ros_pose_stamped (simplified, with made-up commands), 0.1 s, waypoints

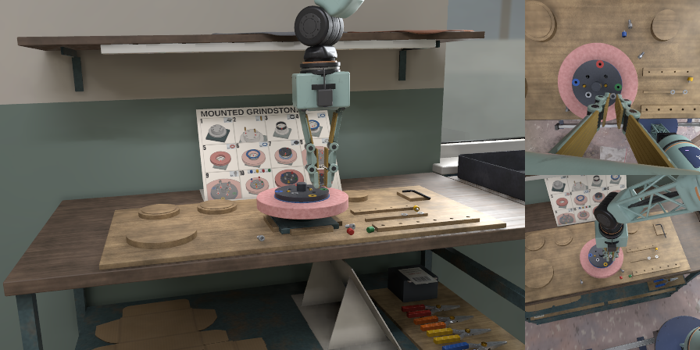R 549 472 130, 0 -1 -100, -16 -99 1, 15. Base. Camera -508 852 381, 95 -21 -21, -23 -97 -3
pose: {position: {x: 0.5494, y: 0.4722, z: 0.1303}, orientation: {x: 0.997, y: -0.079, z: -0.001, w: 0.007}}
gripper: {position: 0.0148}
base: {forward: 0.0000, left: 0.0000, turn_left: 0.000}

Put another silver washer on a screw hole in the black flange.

pose: {position: {x: 0.5497, y: 0.4863, z: 0.1283}, orientation: {x: 1.000, y: -0.014, z: 0.002, w: -0.002}}
gripper: {position: 0.0102}
base: {forward: -0.0004, left: -0.0008, turn_left: -0.001}
